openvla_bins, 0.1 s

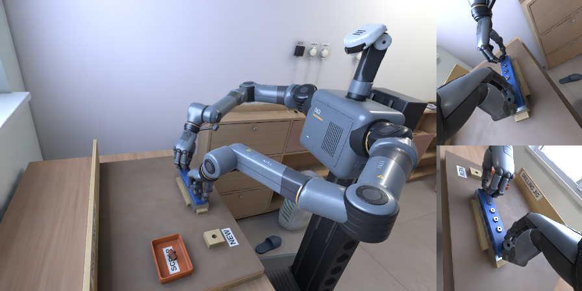R -133 78 981, -11 88 46, -42 38 -82, 21, tips 16 28 123, 25 65 125, 6 65 124, -13 41 57. L -59 168 830, -11 88 45, 53 44 -73, 20, tips 17 -28 123, 25 -65 124, 6 -65 124, -13 -41 58. Base. Camera 637, 12 -88 -46

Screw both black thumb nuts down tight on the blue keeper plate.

128 128 128 123 162 145 17 128 128 128 128 128 128 128 128 128 128 128 128 128 128 128 124 160 145 16 128 128 128 128 128 128 128 128 128 128 128 128 128 128 128
